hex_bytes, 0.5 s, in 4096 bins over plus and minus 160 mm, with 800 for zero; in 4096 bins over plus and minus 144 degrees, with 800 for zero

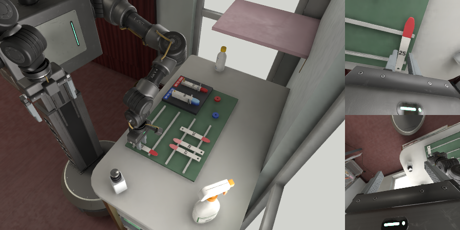R -338 548 487, 0 100 0, 63 0 78, 110. L -119 909 585, 0 100 0, -50 0 -87, 27. Base. Camera 952, 2 77 64, 100 -2 0

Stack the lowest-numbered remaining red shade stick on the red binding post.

8008008008008008000007FD80287F800800800C09800800800
